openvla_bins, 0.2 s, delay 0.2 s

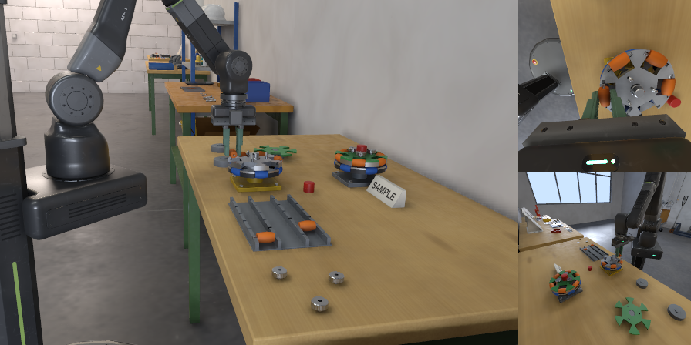R -71 -58 1266, -3 96 27, 97 -3 24, 21. Base. Camera 388, 3 -96 -27

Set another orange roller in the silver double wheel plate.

128 134 129 128 130 129 36 128 128 128
